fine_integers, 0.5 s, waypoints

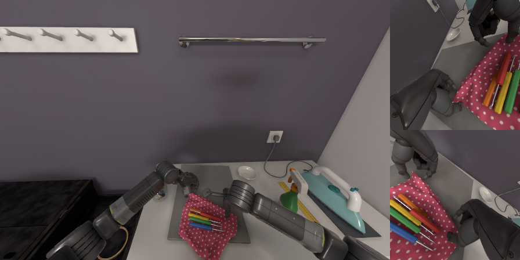R 447 -116 266, -10 1 -99, 99 -11 -10, 21, tips 15 22 124, 15 72 125, 6 43 74, -10 40 66, -21 39 60. L 533 41 253, 0 0 -100, -68 73 0, 21, tips 15 -21 124, 15 -72 125, 6 -43 74, -10 -40 66, -21 -39 60. Base. Camera 94 3 821, 89 4 -45, 4 -100 0
44654,-11599,26595,-22856,-20390,1021,2111,1458,2162,12427,1515,7234,12538,649,4312,7398,-978,3999,6582,-2092,3883,5974,53300,4126,25252,11567,-29207,19,2144,1498,-2146,12449,1478,-7246,12526,642,-4332,7448,-977,-4018,6623,-2137,-3899,5970,0,0,0

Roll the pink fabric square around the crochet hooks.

44588,-11614,24758,-22855,-20389,1009,2085,1474,2156,12424,1509,7240,12535,642,4280,7369,-987,4081,6495,-2067,3873,5977,53220,3994,24065,11561,-29212,18,2117,1514,-2140,12446,1468,-7255,12523,636,-4367,7445,-979,-4018,6623,-2076,-3909,5925,8,-3,0
